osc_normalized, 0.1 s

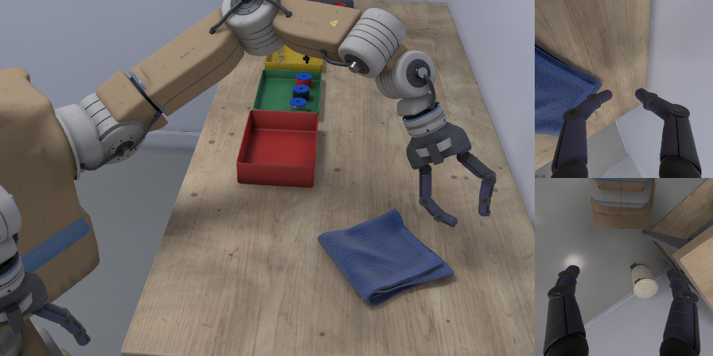R 283 22 967, 0 0 -100, 0 100 0, 126, tips 0 -74 146, 0 74 147. L 471 651 1011, 53 15 -83, 66 54 52, 34, tips 0 25 146, 0 -25 147. Camera 851 -51 1603, -63 51 -58, 63 78 0

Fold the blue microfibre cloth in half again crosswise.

[0.000, 0.000, 0.000, 0.000, 0.000, 0.000, -1.00, 0.000, 0.000, 0.000, 0.000, 0.000, 0.000, -0.002, -0.004, 0.001, -0.041, -0.002, 0.068, 0.33, 0.000, 0.037, 0.000, 0.000, -0.035, 0.000]
